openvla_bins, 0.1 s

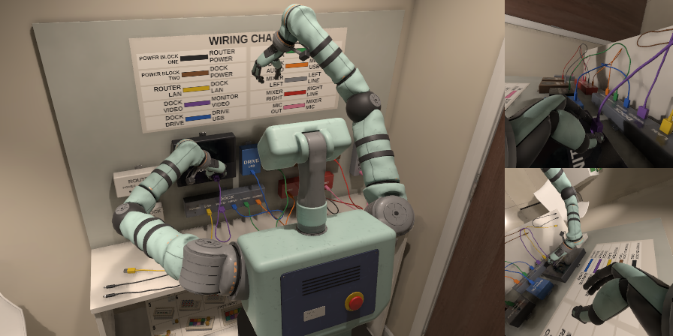R 50 -274 1127, 12 49 87, -98 18 3, 31, tips 13 17 105, 17 61 105, 4 61 105. L -131 32 1338, -15 44 89, -98 7 -20, 9, tips 15 -25 104, 12 -57 105, 5 -37 53. Base. Camera 921, 1 -88 -48

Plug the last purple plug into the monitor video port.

128 128 128 128 128 128 97 128 128 128 128 128 128 128 128 128 129 125 120 129 126 126 37 128 129 128 128 127 128 128 128 128 128 128 128
